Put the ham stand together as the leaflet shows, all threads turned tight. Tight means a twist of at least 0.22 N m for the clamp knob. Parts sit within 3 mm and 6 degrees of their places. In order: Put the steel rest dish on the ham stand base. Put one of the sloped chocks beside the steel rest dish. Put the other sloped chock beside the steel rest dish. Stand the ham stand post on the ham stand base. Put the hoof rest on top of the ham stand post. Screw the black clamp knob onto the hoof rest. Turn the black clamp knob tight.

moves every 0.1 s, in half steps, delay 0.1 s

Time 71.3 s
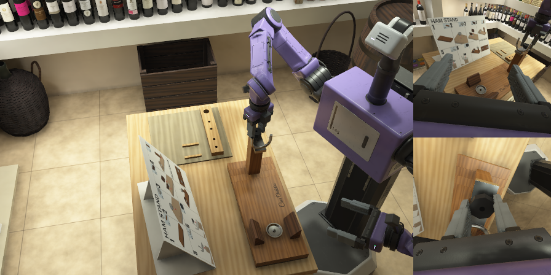C547 R539772504500600501581500558038e551712586 L582744401417519552553499585094e705757396

hold
hold
R500500500500500500500
hold
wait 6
R500502500499458498510
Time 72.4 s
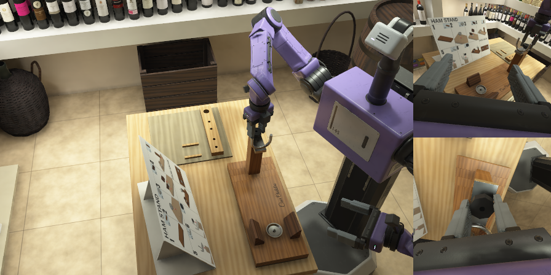C547 R539772504500600501583500556038e551712586 L582744401417519552553499585094e705757396

R502504499499414498500
R500504500499378498500
R500504500500366500500e464546505
R500502500500364500500
R500500500500364500500
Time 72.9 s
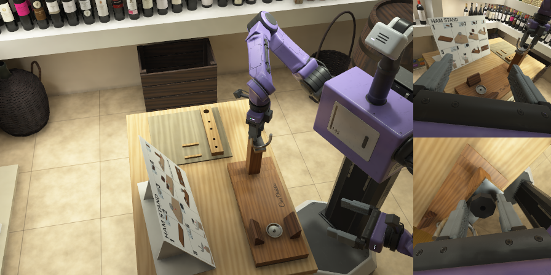C547 R539773503500600501540499592048e547717587 L582744401417519552553499585094e705757396

R500500500499362498500
R500500500499362498500
R500500500499362498500e474544499
R500500500498362501500
R498500501498362501500
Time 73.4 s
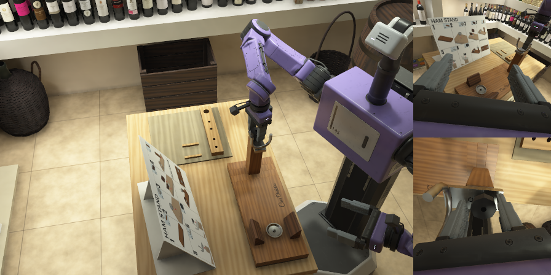C547 R540773503501600501446500584048e541725587 L582744401417519552553499585094e705757396

R500500500500362500500
R500500500500362500500
R500500500499362498500
R500500500499362498500e482538497
R500500500499370498500
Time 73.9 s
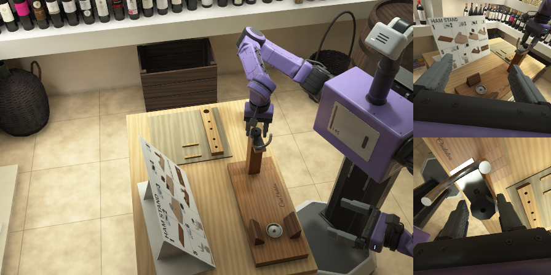C547 R539773503500600500400500492048e536734586 L582744401417519552553499585094e705757396

R500500500500406500500
R500500500500448500500
hold
hold
hold
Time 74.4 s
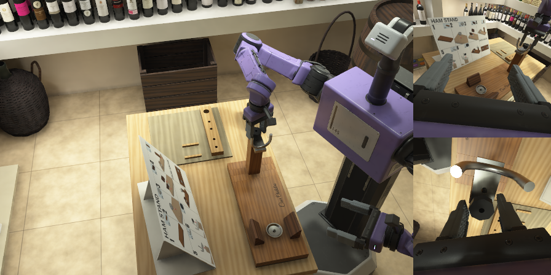C547 R539773503500600500417500444048e535737585 L582744401417519552553499585094e705757396

hold
hold
R500500500500546500460
R500500500500592500460
R500500500500628500462
R500500500500640500500e516470507
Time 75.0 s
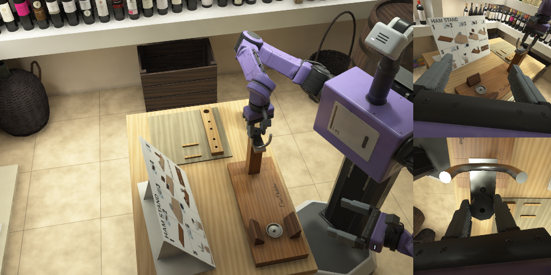C547 R539773503500600500404500470038e536735585 L582744401417519552553499585094e705757396

R500500500500644500500
R500500500502644499500
R503500501502644499500
R503500501502644499500e520464502
R503500501502644499500
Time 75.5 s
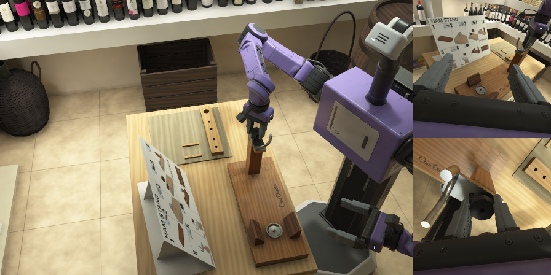C547 R539773503500600500424500566038e539728586 L582744401417519552553499585094e705757396

R503500501502646499500
R502500499500646500500
R502500499500646500500e526462501
R503500498500644500500
R503502498499644498500
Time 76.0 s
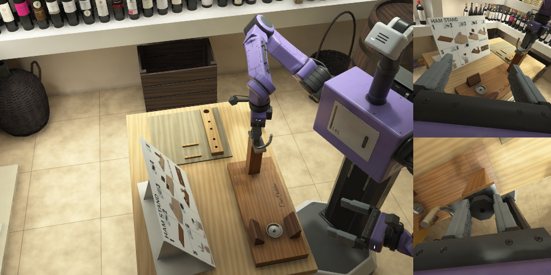C547 R539773504500600501517499598038e545720587 L582744401417519552553499585094e705757396

R502502499499644498500
R502502499499646498500e526468497
R502502499500646500500e511486498
R501502497500638500500e497504502
R501502497500598500500
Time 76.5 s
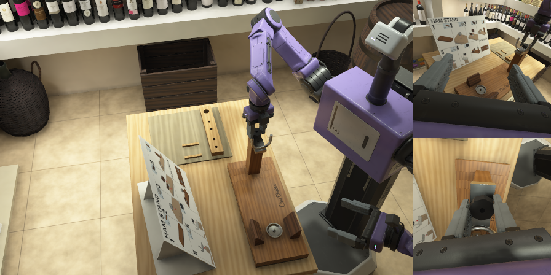C547 R539773504500600501593500536038e550712586 L582744401417519552553499585094e705757396

R502500499499554498500
hold
hold
hold
hold
R501502497499456498510e481522504
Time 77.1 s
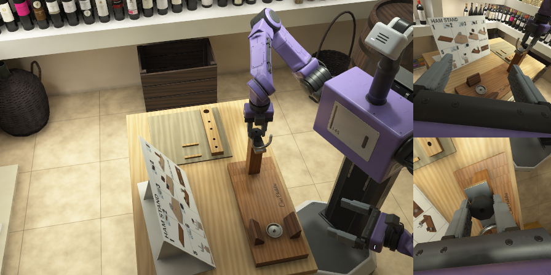C547 R539773504500600501600500503038e550713586 L582744401417519552553499585094e705757396

R501502497499410498500
R500500500499374498500
R498500501499360498500
R499500503500358500500e467548503
R500500500500356500500
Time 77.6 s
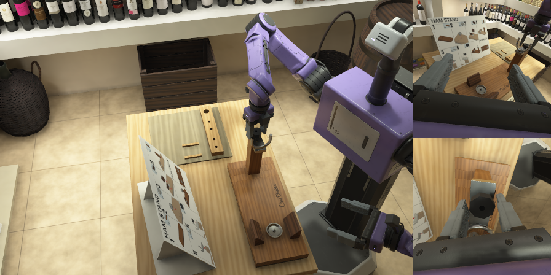C547 R539773503501600501582499558048e546718587 L582744401417519552553499585094e705757396

R500500500498358501500
R500500500499358498500
R498500501499358498500
R500500500500356500500e477540497
R500500500498356501500
